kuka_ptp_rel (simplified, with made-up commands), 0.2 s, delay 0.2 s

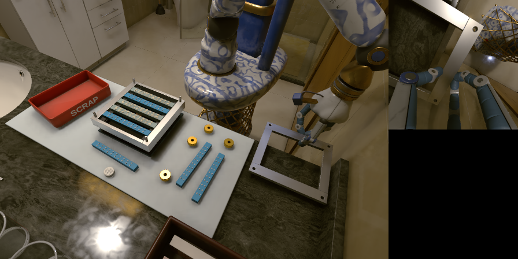R joints -45 30 36 98 -27 64 -100, 235 420 29, 11 -10 -99, -98 -20 -9, 13, tips 0 -30 145, 7 4 144, -2 5 144. Torso joints 400. Camera 722 414 481, -51 -39 -77, -65 76 4

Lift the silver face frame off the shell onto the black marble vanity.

PTP_REL {A1 -0.25, A2 0.68, A3 -0.32, A4 0.32, A5 -0.52, A6 -0.84, A7 0.48}
GRIP(37.9)
